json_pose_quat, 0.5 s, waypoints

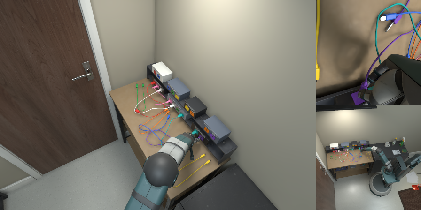R 369 -630 64, -17 -86 -47, 76 19 -62, 0, tips 16 37 123, 17 59 125, 6 45 63. Base. Camera 61 -142 977, 54 -35 -76, -52 -85 3
{"arm": {"position": [0.369, -0.630, 0.064], "rotation": [0.149, 0.403, 0.758, -0.491], "gripper": 0.000, "thumb": [0.016, 0.037, 0.123], "index": [0.017, 0.059, 0.125], "middle": [0.006, 0.045, 0.063]}, "base": [0.000, 0.000, 0.000]}

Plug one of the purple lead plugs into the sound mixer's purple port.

{"arm": {"position": [0.370, -0.637, 0.065], "rotation": [0.151, 0.403, 0.757, -0.492], "thumb": [0.015, 0.059, 0.114], "index": [0.021, 0.034, 0.113]}, "base": [0.000, 0.000, -0.001]}
